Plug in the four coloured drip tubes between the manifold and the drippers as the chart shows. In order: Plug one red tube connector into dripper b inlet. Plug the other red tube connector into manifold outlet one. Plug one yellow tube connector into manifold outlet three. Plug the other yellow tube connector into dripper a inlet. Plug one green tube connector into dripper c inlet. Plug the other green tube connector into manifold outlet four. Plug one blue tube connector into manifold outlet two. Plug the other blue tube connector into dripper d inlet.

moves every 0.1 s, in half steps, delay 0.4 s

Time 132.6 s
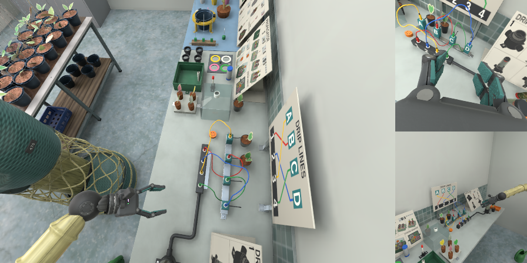C565 R453671261581558510512500401070e338620158

hold
hold
hold
hold
hold
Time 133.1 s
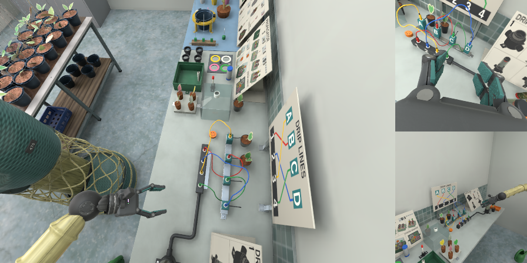C565 R453671261581558510512500401070e338620158

done
